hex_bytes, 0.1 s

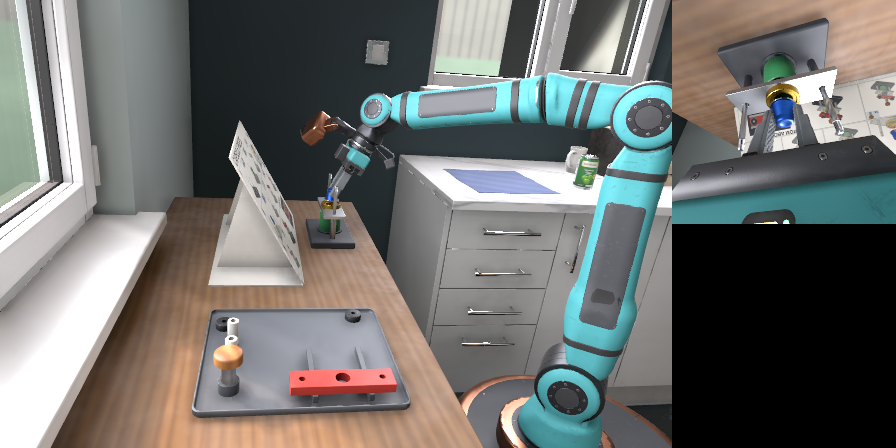R 21 350 1178, -45 89 -7, 14 0 -99, 26. Camera 473, 3 35 94, 100 -8 0

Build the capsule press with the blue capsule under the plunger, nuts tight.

800800800800800800D9E
